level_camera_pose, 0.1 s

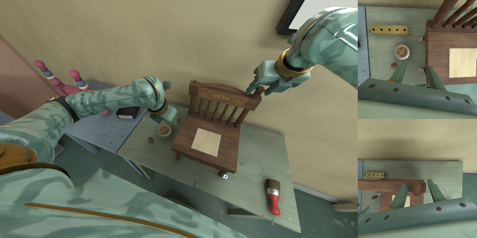R 279 268 336, 5 91 41, 99 0 -12, 52. L -43 406 314, 20 94 27, 82 -1 -57, 52. Base. Head 21 52. Camera 648, 0 79 62, 100 0 0
R570567334505591541599500488052 L489601328520594527582499443052 B500500500 E500500

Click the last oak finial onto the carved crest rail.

R570564332505591541599500488052 L480609328519595526582500442052
